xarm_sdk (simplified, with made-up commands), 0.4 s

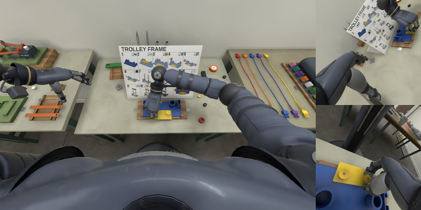R 356 10 44, 0 0 -100, -96 29 0, 19, tips 14 29 124, 24 63 125, 6 64 125, -10 41 65, -21 39 58. L 380 350 223, 0 0 -100, -77 64 0, 96, tips 15 12 123, 21 -106 124, 4 -106 125, -13 -107 122, -28 -104 102. Base. Head 0 63. Camera 113 0 613, 45 0 -89, 0 -100 0
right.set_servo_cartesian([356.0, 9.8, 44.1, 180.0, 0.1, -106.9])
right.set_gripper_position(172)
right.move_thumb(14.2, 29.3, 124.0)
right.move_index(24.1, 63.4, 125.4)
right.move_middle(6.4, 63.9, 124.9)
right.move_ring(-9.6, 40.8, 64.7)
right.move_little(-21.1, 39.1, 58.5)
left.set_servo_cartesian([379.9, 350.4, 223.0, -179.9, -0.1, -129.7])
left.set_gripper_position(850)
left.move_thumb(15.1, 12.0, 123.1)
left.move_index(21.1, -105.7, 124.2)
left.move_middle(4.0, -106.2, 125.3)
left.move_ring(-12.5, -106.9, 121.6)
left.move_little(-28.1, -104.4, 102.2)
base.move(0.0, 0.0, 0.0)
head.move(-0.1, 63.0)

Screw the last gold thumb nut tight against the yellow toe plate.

right.set_servo_cartesian([356.3, 9.6, 43.5, 180.2, -0.2, -154.7])
right.set_gripper_position(32)
right.move_thumb(18.0, 47.0, 118.2)
right.move_index(21.9, 52.5, 122.3)
right.move_middle(5.6, 54.2, 121.7)
right.move_ring(-9.6, 40.8, 60.6)
right.move_little(-20.8, 39.6, 54.9)
left.set_servo_cartesian([379.9, 350.0, 223.2, -180.0, -0.1, -129.7])
base.move(0.1, 0.0, 0.0)
